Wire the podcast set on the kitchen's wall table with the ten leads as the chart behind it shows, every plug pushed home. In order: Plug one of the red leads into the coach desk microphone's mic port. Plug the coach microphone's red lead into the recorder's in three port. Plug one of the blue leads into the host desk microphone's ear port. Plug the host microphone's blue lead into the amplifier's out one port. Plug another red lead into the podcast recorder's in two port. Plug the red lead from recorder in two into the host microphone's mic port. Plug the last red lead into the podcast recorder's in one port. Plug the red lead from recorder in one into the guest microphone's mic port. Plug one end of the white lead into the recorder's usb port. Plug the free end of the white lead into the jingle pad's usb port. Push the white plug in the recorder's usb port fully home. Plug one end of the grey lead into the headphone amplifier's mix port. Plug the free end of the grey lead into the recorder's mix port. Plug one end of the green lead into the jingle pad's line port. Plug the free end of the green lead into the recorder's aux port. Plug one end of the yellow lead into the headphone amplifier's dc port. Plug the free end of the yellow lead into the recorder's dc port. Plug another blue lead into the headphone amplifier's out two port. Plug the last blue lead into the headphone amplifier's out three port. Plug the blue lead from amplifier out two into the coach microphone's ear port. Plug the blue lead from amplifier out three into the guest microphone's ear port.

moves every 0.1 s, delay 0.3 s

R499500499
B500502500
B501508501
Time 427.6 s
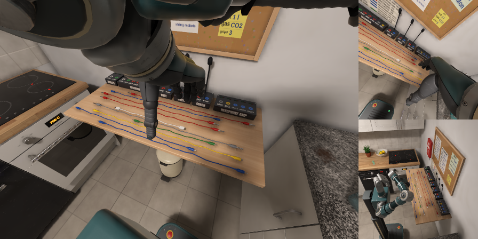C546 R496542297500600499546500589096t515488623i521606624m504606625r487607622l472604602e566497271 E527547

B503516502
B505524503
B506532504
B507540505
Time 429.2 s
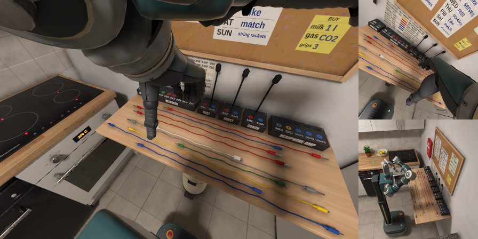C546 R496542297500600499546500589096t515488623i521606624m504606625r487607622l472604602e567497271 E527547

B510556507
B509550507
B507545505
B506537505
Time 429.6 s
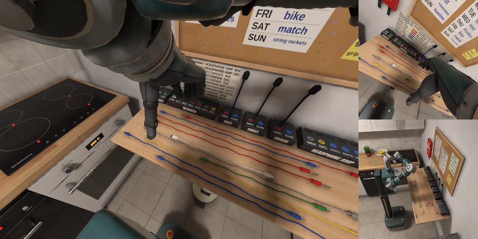C546 R496542297501600499546500589096t515488623i521606624m504606625r487607622l472604602e569497269 E527547

B505530504
B504522503
B503515502
hold
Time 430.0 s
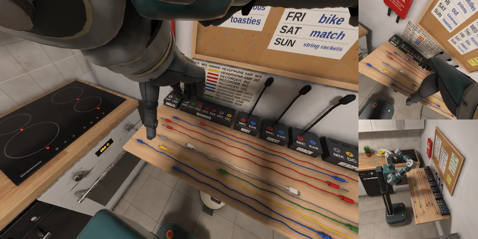C546 R496542297501600499546500589096t515488623i521606624m504606625r487607622l472604602e567497271 E527547

hold
hold
hold
hold
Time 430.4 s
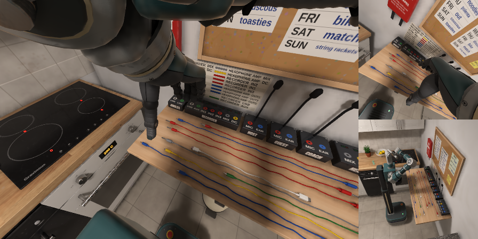C546 R496542297501600499546500589096t515488623i521606624m504606625r487607622l472604602e567497271 E527547

hold
hold
hold
hold
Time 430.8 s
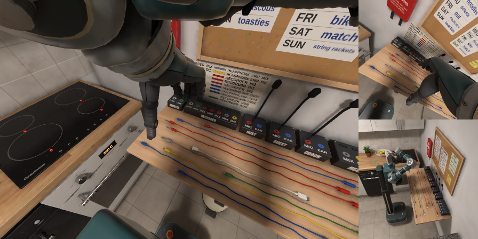C546 R496542297500600499546500589096t515488623i521606624m504606625r487607622l472604602e567497271 E527547

R499498499
R499493499e500494500
R499486499e500486500
R498478499e500479500
R498473499e500477499
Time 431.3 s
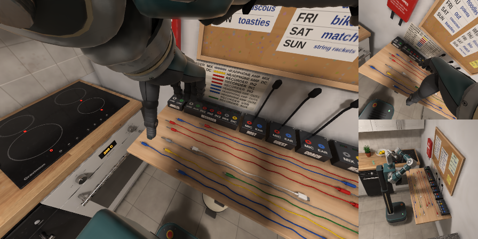C546 R496542297500600499546500589096t515488623i521606624m504606625r487607622l472604602e567497271 E527547

R498474499e500478499
R499478500e501480500
R499480500e501480501
R499479500e501479500
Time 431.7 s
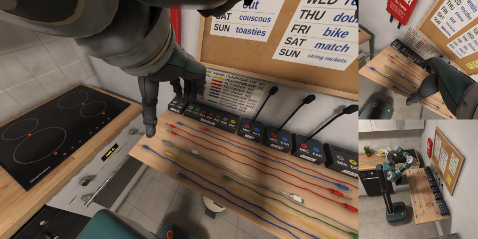C546 R496540297500600499546500589096t515488623i521606624m504606625r487607622l472604602e566497271 E527547

R499480499e501479500
R499479499e501479500
R498479499e500479501
R498482499e500480502
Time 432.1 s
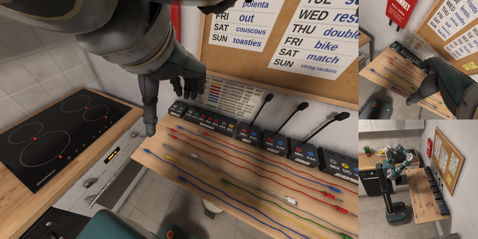C546 R496540297500600499546500589096t515488623i521606624m504606625r487607622l472604602e566498271 E527547

R498488499e501484502
hold
R499500499
hold
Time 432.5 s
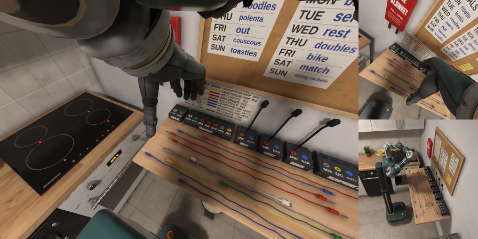C546 R496542297500600499546500589096t515488623i521606624m504606625r487607622l472604602e566497271 E527547

R499499499
hold
E493501
E470504
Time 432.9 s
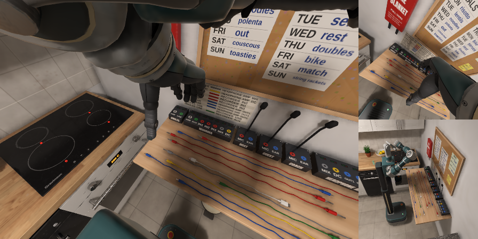C546 R496543297500600499546500589096t515488623i521606624m504606625r487607622l472604602e566497271 E527547

E437509
E406513
E390516
E394515
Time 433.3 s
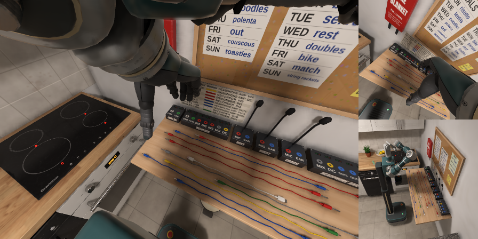C547 R490542296500600499538500593096t515488623i521606624m504606625r487607622l472604602e563497277 E522548

E420511
hold
hold
hold
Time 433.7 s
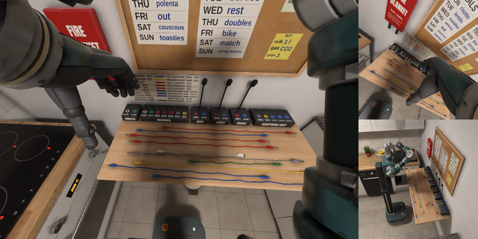C551 R464541287501600500496500600096t515488623i521606624m504606625r487607622l472604602e538496300 E497551

hold
hold
hold
hold
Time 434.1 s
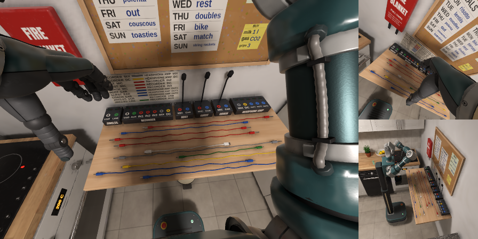C551 R460541284501600500489500599096t515488623i521606624m504606625r487607622l472604602e533496302 E493552

Rm500499500
Ri498500500m500485500r500492501l500499501
Ri496500500m500453485r500462496l502480507
Ri495500500m501444465r502437471l505448498
Rm502457453r502445450l507437472
Ri498500500m502481463r502472451l505457452
Rr501495472l503484462
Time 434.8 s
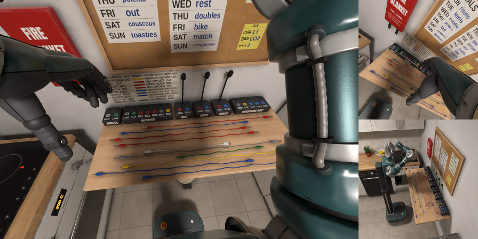C551 R460541284501600500489500599087t515488623i518605624m504574619r487583622l473593607e533496302 E493552

Rl500501482
Rr500501497l500501495
Rt500505501i499495501r500500498l500501496
Rt500511501i499489501
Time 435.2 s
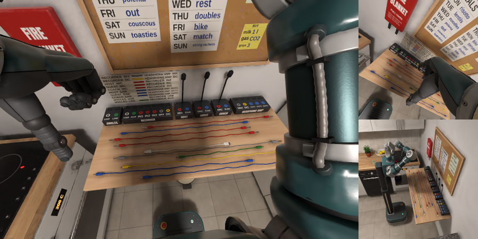C551 R460541284501600500489500599072t515488623i516605624m506544575r490540569l479538564e533496302 E493552

Rt500512501i500489501
Rt500513500i500488500
Rt500512500i500487500
Rt500513500i500487500
Rt500514500i500487500
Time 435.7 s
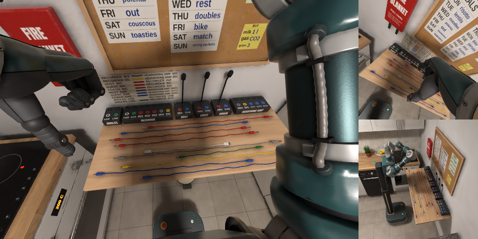C551 R460541284501600500489500599055t515499624i515594625m506543575r490540566l478539559e533496302 E493552

Rt500512500i500488500
Rt500510500i500488500
Rt500509500i500488500
Rt500509500i500495500
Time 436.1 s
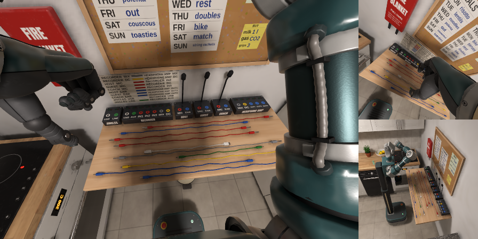C551 R460541284501600500489500599034t515512624i515580625m506543575r490540566l478539559e533496302 E493552

Rt500508500i500495500
Rt500505499i501493499m500500499r500500499
Rt499500500i500498500r501500500
Rt500504499i500496499r501500500
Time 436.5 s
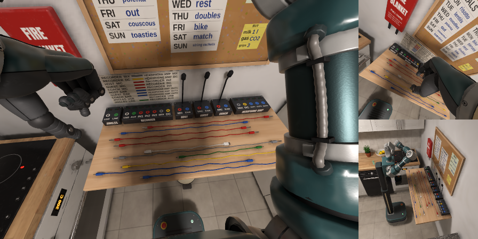C551 R460541284501600500489500599016t515524624i515567625m506543575r490540566l478539559e533496302 E493552

Rt501511497i501491497m500500498r500500498l501500498
Rt500501500i500499500m500500501r499500500l501500500
Ri499504501l500500501
hold
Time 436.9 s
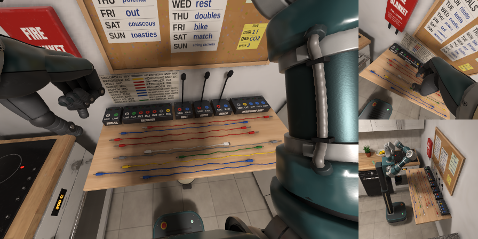C551 R460541284501600500489500599008t515530624i516562625m506543574r491540566l479539559e533496302 E493552

hold
hold
hold
R499500497
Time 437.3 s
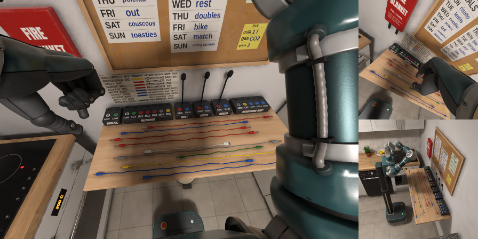C551 R460541284501600500489500599009t515530624i515563625m506543575r490540566l478539560e533496302 E493552

hold
hold
hold
hold
hold
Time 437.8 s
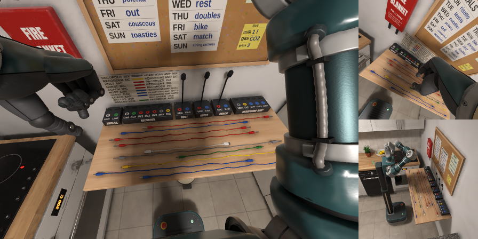C551 R460541284501600500489500599009t515530624i515564625m506543575r490540566l478539560e532496302 E493552

R499501498498500501500
R499502496496500501500
R499503495493500502500
R499504494491500503500
R499505493489500503500
R500506491487500504500
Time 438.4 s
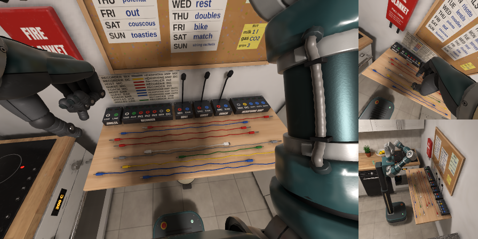C551 R459541283499600494488505599009t515530624i515564625m506543575r490540566l478539560e533497304 E493552

R499505489485500505500
R500505489482500506500
R500504488480500506500
R501503487478501506500
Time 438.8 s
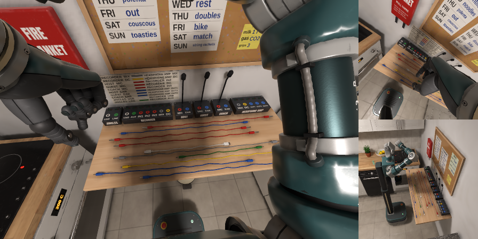C551 R459544279493597477488522597009t515530624i515564625m506543575r490540566l478539560e536503308 E493552

R501500486476501507500
R501498486473502507500
R502495487471502508500e513541517
R503492488470503508500e514545516
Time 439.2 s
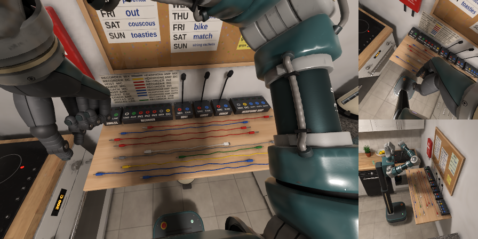C551 R459544273484584449485549586009t515530624i515564625m506543575r490540566l478539560e540513314 E493552

R505489489469504508500
R506485492467505508500
R507482496465505508500
R509480501463506507500
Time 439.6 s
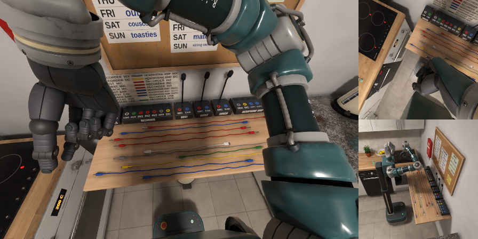C551 R460540267473554420482578559009t515530624i515564625m506543575r490540566l478539560e546530320 E493552

R510478507462506507500
R512477512461507506500e521558497
R515477519460507506500e521558492
R517477526459507506500
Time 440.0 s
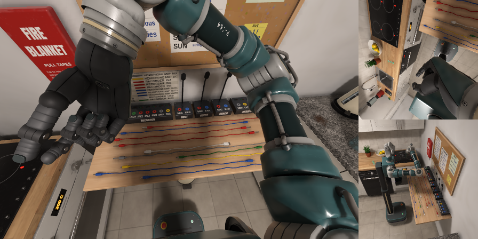C551 R464530267462505408475596516009t515530624i515564625m506543575r490540566l478539560e554550322 E493552

R520479533458508505500
R522484539457508504500
R525489545457508504500
R527495550457508504500
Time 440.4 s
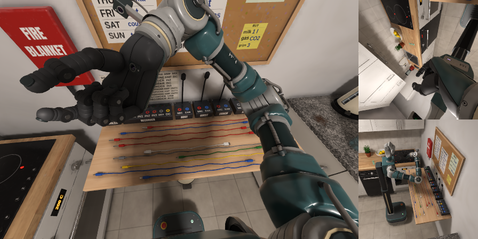C551 R470518278454452425467588465009t515530624i515564625m506543575r490540566l478539560e564572317 E493552

R529502554456507503500
R532509557456507503500
R534517558456507503500
R536526558456507503500
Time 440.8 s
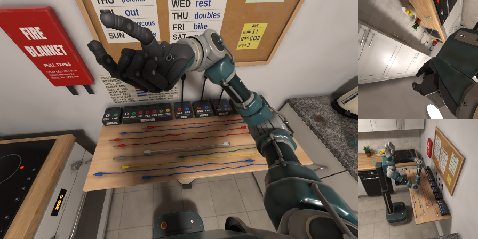C551 R481514301451418472457551425009t515530624i515564625m506543575r490540566l478539560e575591305 E493552

R537534556457506502500
R539540553458506502500
R539546549458506502500
R540553544458506503500
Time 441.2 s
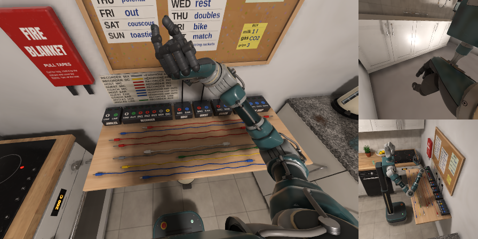C551 R496523327453417530449498414009t515530624i515564625m506543575r490540566l478539560e586604288 E493552

R543559543457508502500
R551568550454512501500e527495456
R560572558453517498500
R566571559455521496500
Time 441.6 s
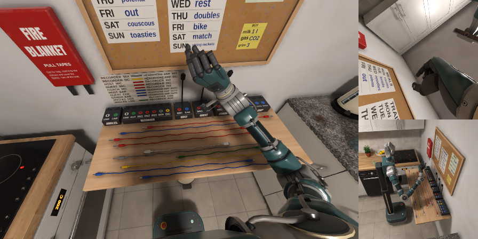C551 R513546349459449576443450435009t515530624i515564625m506543575r490540566l478539560e596608268 E493552

R570564552459523495500
R572558542463523495500
R574553530465523496500
R574549519467522497500
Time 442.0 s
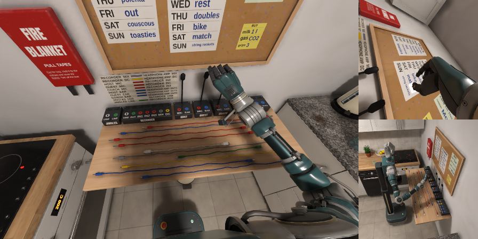C551 R536573371478500598431429485009t515530624i515564625m506543575r490540566l478539560e604604259 E493552

R573544509469522498500e513482493
R571538502472521498500e510485495
R566532496474521499500
R562525492476520499500
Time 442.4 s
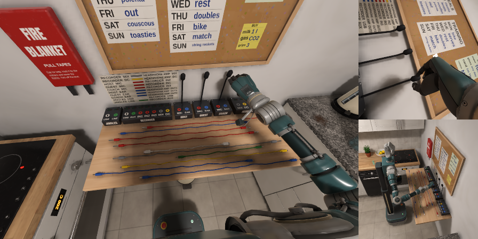C551 R572600382512551585433441545009t515530624i515564625m506543575r490540566l478539560e612594254 E493552

R558518488478519500500e508484500
R554513486481518500500e507485501
R548509485483517500500e505488501
R542505484485515500500e504490502
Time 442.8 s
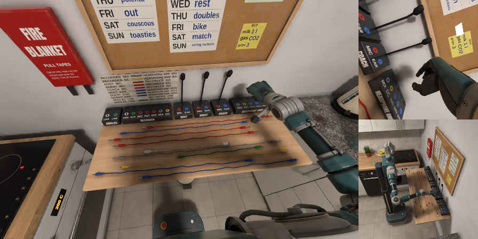C551 R599612379532576557450463578009t515530624i515564625m506543575r490540566l478539560e615588253 E493552

R537501483486514500500e504490502
R532501483488513501500e503492503
R528498484490511501500e503492502
R523498485491509501500e502493502
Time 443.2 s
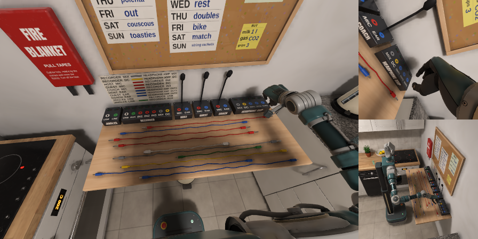C551 R617616371541586530469482593009t515530624i515564625m506543575r490540566l478539560e617584253 E493552

R519498486492508501500e502494502
R515498488493507501500e501496502
R511498490495506500500
R508497492496504500500
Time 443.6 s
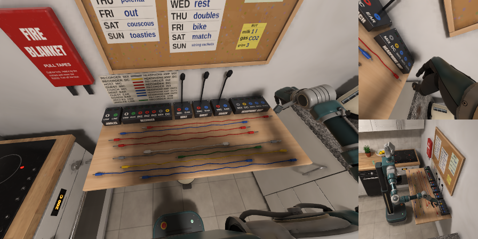C551 R627616366542589515481493598009t515530624i515564625m506543575r490540566l478539560e618582253 E493552

R504498494498503500500
hold
R499500498
hold
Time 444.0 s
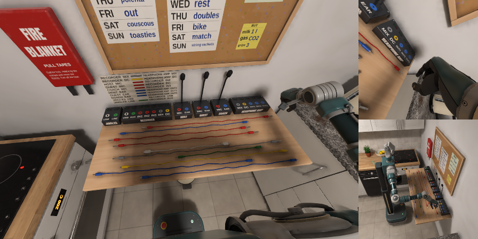C551 R632615362542591505488500599009t515530624i515564625m506543575r490540566l478539560e618580254 E493552

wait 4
R498498499
hold
hold
R499499498
hold
